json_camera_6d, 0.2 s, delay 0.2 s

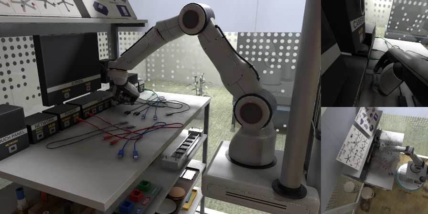R -222 -8 1381, -39 77 51, 56 -25 79, 0, tips 22 52 154, 26 78 157, 10 64 89, -15 61 79, -31 59 72. Base. Camera 415, -1 -95 -30
{"arm": {"position": [-0.222, -0.008, 1.381], "rotation": [-0.731, -0.595, 0.334, 0.561, -0.246, 0.790], "gripper": 0.000, "thumb": [0.022, 0.052, 0.154], "index": [0.026, 0.078, 0.157], "middle": [0.010, 0.064, 0.089], "ring": [-0.015, 0.061, 0.079], "little": [-0.031, 0.059, 0.072]}, "base": [0.000, 0.000, 0.000]}

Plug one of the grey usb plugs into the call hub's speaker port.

{"arm": {"position": [-0.222, -0.008, 1.380], "rotation": [-0.739, -0.586, 0.331, 0.554, -0.251, 0.793], "gripper": 0.000, "thumb": [0.025, 0.056, 0.151], "index": [0.027, 0.075, 0.153], "middle": [0.009, 0.063, 0.096], "ring": [-0.015, 0.060, 0.081], "little": [-0.030, 0.059, 0.076]}, "base": [0.000, 0.000, 0.000]}
